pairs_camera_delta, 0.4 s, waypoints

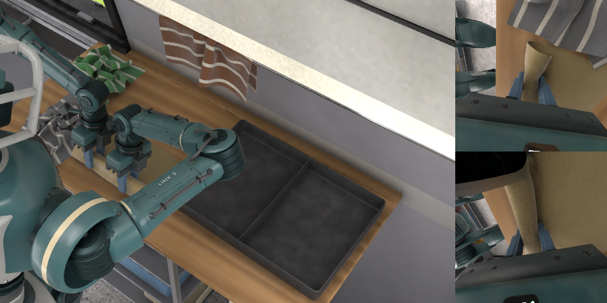R -250 81 1565, -13 74 66, 60 -47 65, 29. L -344 22 1611, -12 74 66, 59 -47 65, 27. Base. Camera 1290, 0 -63 -78

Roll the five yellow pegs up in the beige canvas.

R: position x=+2 y=-5 z=-3 rotation rx=-11.3 ry=-6.7 rz=+5.2 grip=-4 | L: position x=+2 y=-6 z=-2 rotation rx=-11.3 ry=-6.6 rz=+5.4 grip=-5 | base forward=+0 left=+0 turn_left=+0.0
